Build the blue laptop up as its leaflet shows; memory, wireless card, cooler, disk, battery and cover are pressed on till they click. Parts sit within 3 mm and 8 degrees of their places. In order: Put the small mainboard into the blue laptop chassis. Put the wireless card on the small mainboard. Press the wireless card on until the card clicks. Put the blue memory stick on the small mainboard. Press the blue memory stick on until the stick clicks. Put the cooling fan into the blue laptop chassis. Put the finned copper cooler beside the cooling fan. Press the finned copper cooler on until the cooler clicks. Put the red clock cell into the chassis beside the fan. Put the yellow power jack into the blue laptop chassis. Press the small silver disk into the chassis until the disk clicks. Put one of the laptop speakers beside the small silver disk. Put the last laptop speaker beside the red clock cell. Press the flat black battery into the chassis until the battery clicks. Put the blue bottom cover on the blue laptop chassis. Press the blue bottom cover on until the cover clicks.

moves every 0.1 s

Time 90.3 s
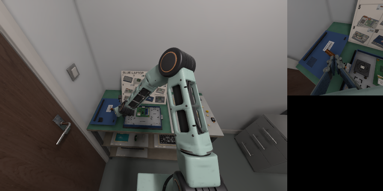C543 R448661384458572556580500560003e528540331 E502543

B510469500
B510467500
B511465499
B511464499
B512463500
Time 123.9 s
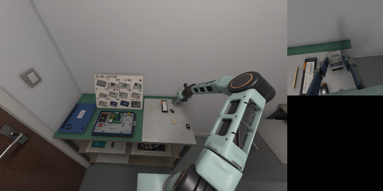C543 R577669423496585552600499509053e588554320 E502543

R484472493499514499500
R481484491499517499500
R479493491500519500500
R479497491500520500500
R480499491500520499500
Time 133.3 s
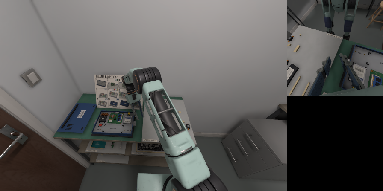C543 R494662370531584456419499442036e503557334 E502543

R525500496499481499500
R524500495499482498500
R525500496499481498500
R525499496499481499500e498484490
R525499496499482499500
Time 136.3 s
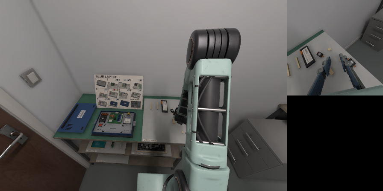C543 R573662370532575557587500451036e540523316 E502543

R510501497500493500500e562500487
R512500498501493500500e568503481
R512500497501493500500e570507474
R511501495500493501500e570511468
R511500493501493501500e569516463
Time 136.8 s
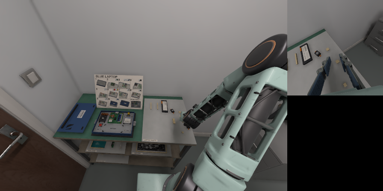C543 R579662368525575561593499463036e574525306 E502543

R510500492501493501500e567521457
R510500492501493500500e560524454
R510500493501493500500e551525453
R509502489501491501500e553534443
R508505482502488501500e554546428
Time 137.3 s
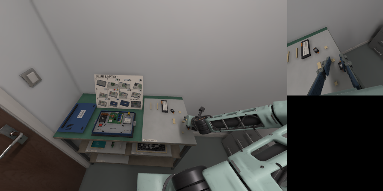C543 R584662363516575565597500477036e605538281 E502543

R508507478502487500500e545550423
R506514482502489500500e533552437
R502520489501492500500e523550458
R500517495e514535477
R500507497500499500500e505514491
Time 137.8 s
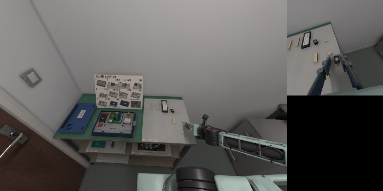C543 R586669356506573568600500491036e621563253 E502543

Re500500499
hold
R500501501
R501505503
R502511505e506519499
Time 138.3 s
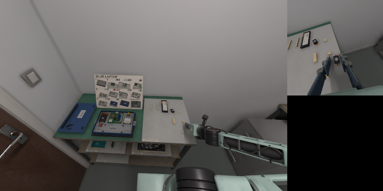C543 R586670357506573568600500491036e622564254 E502543

R502514506501500500500e507527497
R501515506e507527497
R501511505e504519500
R500507503e502512501
R500504501e501507500
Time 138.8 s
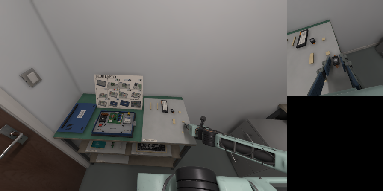C543 R587676359506573568600500491036e624575253 E502543

hold
hold
R500499500500500500479
hold
R500500500
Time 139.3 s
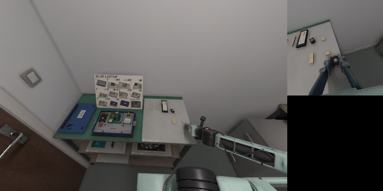C543 R587677359506573568600500491024e625576253 E502543

hold
hold
hold
hold
hold
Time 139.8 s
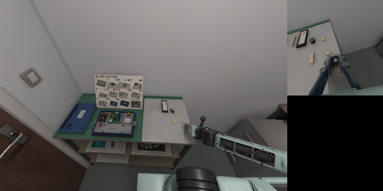C543 R587677359506573568600500491023e625576253 E502543

R500493500e499498497
R500485501e499495491
R497472505500497500500e496486492
R492465510500493500500e493470499
R481469512500487500500e491463510
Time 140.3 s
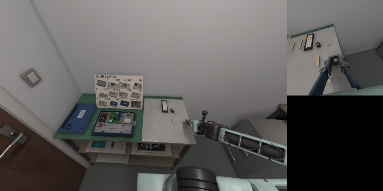C543 R584664362502573568600500498023e623569251 E502543

R469481512500483500500
R463491509500482500500e495484519
R459497506500482500500e498496518
R456499503500481501500e498497519
R454500502500481501500e496493524
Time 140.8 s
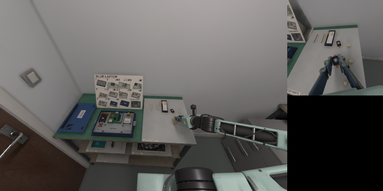C543 R565660366481573565596500529023e620559261 E502543

R455500500500482501500e494490527
R454500498500482500500e492489530
R452500497500482500500
R450500496500481500500
R450500493500481500500
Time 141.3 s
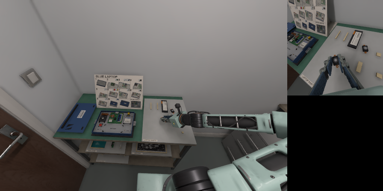C543 R536661364458573554578499562023e616555278 E502543

R450500491500482501500
R450500489499482501500e486496533
R450500487499482500500e482494535
R451500484500482500500e479492534
R450500481500481500500
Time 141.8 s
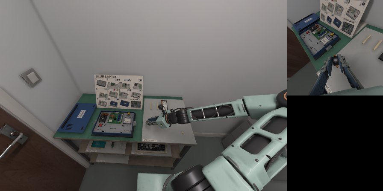C543 R508661357442573536553500585023e607551296 E502543

R452500483500482500500
R454500487500482500500
R455500491500481500500
R455501495500482500500
R456505497500482500500
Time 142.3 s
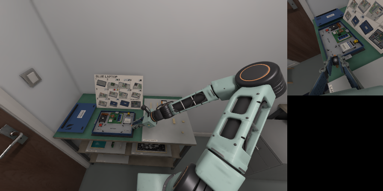C543 R483661351433573514521500598023e587545316 E502543

R460510497500483500500
R470516497500488500500
R483520498500493500500
R494514499
hold
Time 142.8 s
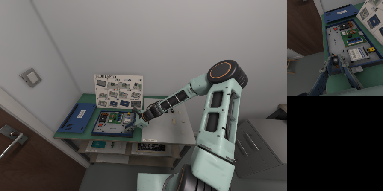C543 R472669350432573503504500600023e572550329 E502543

hold
hold
R500506502
R500511502501500501500
R500511501
